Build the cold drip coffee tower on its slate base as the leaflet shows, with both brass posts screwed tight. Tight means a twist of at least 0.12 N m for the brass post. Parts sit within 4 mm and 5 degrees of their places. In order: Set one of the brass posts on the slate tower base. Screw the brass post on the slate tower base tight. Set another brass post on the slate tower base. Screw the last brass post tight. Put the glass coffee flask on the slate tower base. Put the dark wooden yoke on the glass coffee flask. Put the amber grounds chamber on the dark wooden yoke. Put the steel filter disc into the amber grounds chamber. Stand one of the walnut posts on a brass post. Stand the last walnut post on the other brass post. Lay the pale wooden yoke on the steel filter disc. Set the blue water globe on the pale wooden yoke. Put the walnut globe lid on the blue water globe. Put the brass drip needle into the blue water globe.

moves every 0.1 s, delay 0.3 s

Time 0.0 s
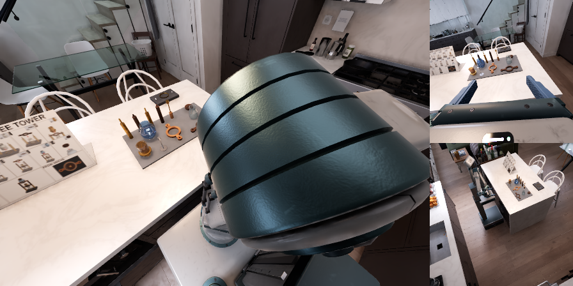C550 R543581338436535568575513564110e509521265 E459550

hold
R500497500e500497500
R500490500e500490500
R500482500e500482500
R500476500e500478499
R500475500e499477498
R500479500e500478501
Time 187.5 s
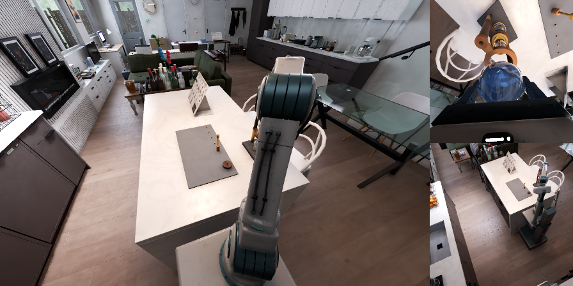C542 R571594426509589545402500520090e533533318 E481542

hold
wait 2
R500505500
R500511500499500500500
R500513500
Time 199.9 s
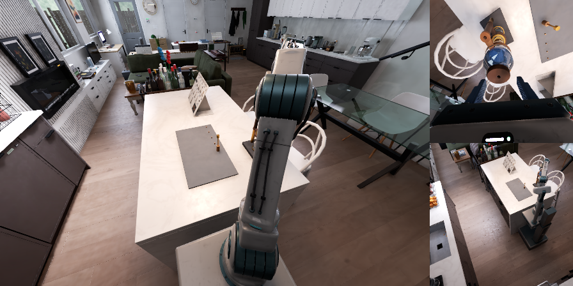C542 R569581424504592540400500510068e532533318 E481542

R456531498503489500496
R460536499504489501500
R462539499503489501497
R464540498503490501500
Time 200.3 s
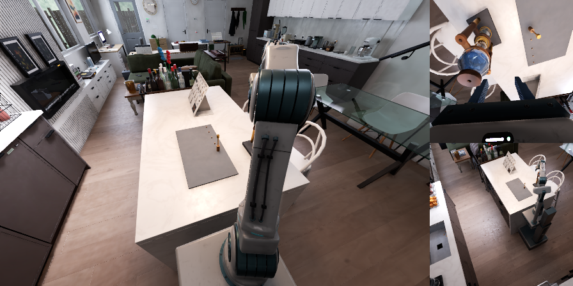C542 R548583422499590543400500497059e526529311 E481542

R464542499503490501497
R465542498503490500500
R466542498503490500496
R465541498503491501500
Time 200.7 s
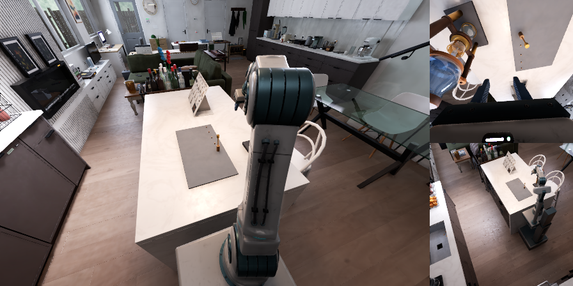C542 R532599422491588547402500481052e524528308 E481542

R466541498503491501497
R468541499502491501500
R471540500502491501500
R480532501502494501500
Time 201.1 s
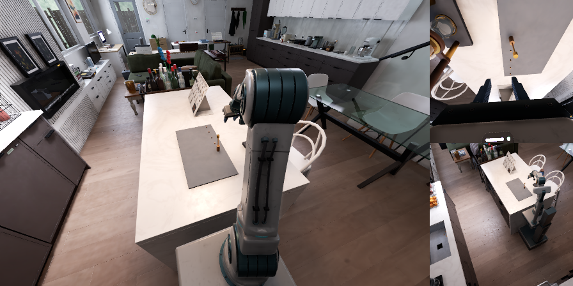C542 R517616421484586549405500468045e523529311 E481542

R488523502
R495512502
R497507501
R500503501
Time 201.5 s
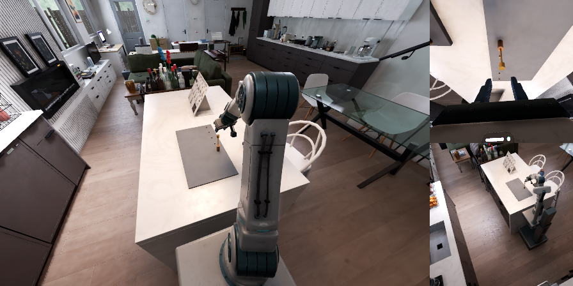C542 R505632420477584549410500457042e524533318 E481542

hold
hold
hold
R500511504e498505508
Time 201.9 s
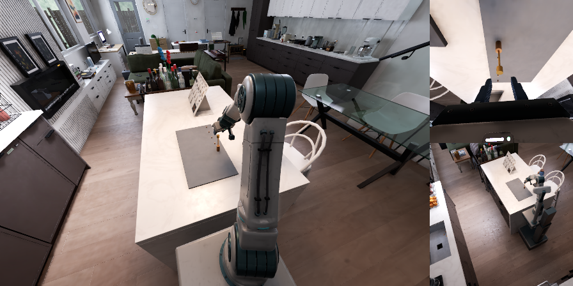C542 R504636421477584550410500457042e524534321 E481542

R500521508
R499527509
R499523507
R499513503
